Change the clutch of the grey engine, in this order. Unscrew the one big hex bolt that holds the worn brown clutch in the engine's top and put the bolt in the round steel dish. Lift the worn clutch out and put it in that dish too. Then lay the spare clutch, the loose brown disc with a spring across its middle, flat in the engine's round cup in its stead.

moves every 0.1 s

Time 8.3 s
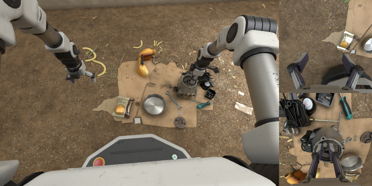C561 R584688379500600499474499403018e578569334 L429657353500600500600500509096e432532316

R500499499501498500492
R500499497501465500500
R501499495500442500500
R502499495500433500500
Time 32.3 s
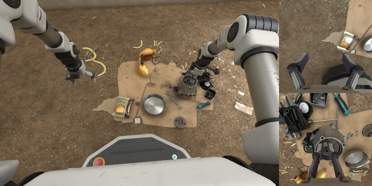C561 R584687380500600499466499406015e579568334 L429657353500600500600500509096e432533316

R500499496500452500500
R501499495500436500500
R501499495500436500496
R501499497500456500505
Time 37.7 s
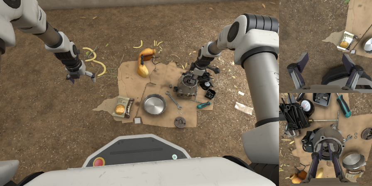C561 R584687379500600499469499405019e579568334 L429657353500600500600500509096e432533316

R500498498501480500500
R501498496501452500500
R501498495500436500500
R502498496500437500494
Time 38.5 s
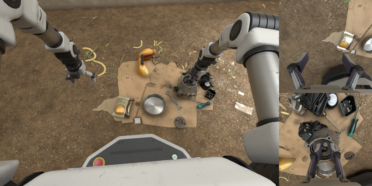C561 R584686378500600500542500409024e579566334 L429657353500600500600500508096e432533316

R498500503499563500500
R499499504500564500500
R500499503501544500500
R500499501500516500491
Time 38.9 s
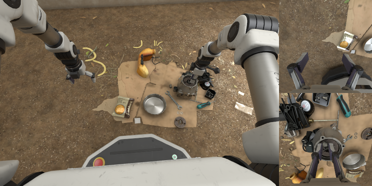C561 R584687379500600500469500405019e579568334 L429657353500600500600500509096e432533316

R500498498500480500500
R501499496500453500500
R502499495501437500500
R502499496500436500496
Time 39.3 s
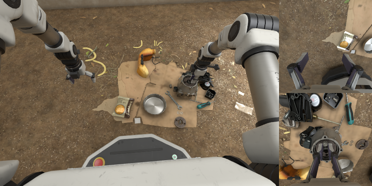C561 R584687378500600500513500401014e579567334 L429657353500600500600500509096e432533316

R502499497500456500505
R501499499500483500510
R500499501500519500505
R499499503500547499500
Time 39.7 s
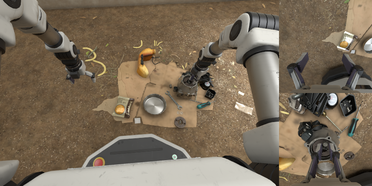C561 R584686378499600500542500409023e579567334 L429657353500600500600500508096e432533316

R498499503499564499500
R499499504500564500500
R500499503500544500500
R500499501501516500491
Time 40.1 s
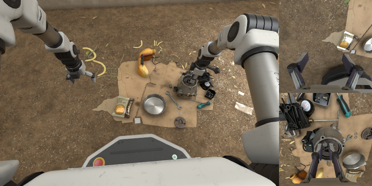C561 R584687379500600500468499405019e579568334 L429657353500600500600500509096e432533316

R500498498500480500500
R501498496500452500500
R501499495500437500500
R502499495500436500496
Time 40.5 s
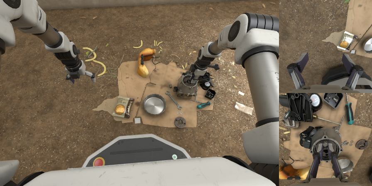C561 R584687378500600500513500401014e579567334 L429657353500600500600500509096e432533316

R502499497500455500505
R501499499500483500510
R500499501500520500505
R498499502500547499500
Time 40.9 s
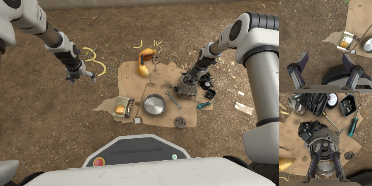C561 R584686378500600500541500409023e579567334 L429657353500600500600500508096e432533316

R498499503500563499500
R499499504500563500500
R501499503500544500500
R501499501500516500491
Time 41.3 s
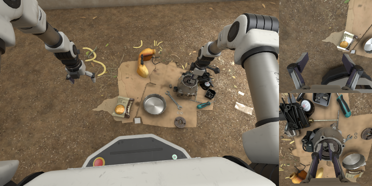C561 R584687379500600500469500405019e579568334 L429657353500600500600500509096e432533316

R500498498500480500500
R500498496500452500500
R501498495500436500500
R502498496500436500495
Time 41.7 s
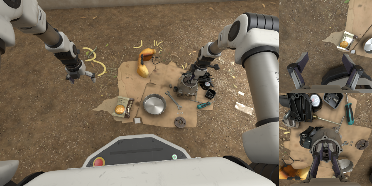C561 R584687378500600500514500401015e579567334 L429657353500600500600500509096e432533316

R501498497500456500500
hold
R500498499500496500500
hold
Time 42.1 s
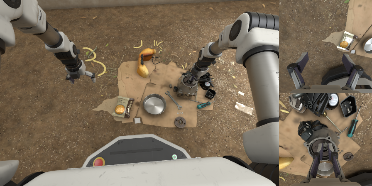C561 R584686378500600500550500413015e579566334 L429657353500600500600500508096e432533316

hold
hold
R499499501500525500510
R498499503500549500504
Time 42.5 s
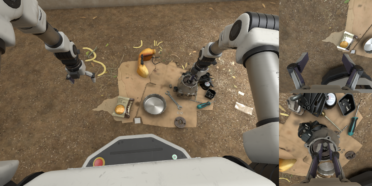C561 R584686378500600500534500406025e579566334 L429657353500600500600500508096e432533316

R498499504500566500500
R500499504500563499500
R500498503500544499500
R500499501500516500491
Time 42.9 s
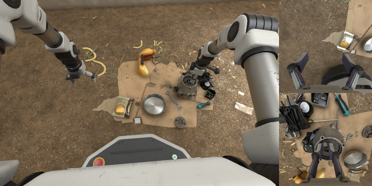C561 R584686380500600500466500406016e578568334 L429657353500600500600500508096e432533316

R500499498500480500500
R501499496500452500500
R501499495500436500500
R502499496500436500494
